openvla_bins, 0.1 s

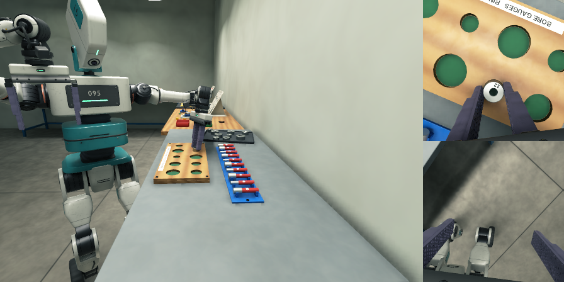R -486 -55 643, -2 96 29, -81 15 -56, 128. L -74 26 1038, -16 97 18, -58 -24 78, 33. Base. Camera 367, 2 -96 -29

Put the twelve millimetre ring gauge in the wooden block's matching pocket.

128 128 128 128 128 128 255 128 130 128 128 128 128 47 128 128 128
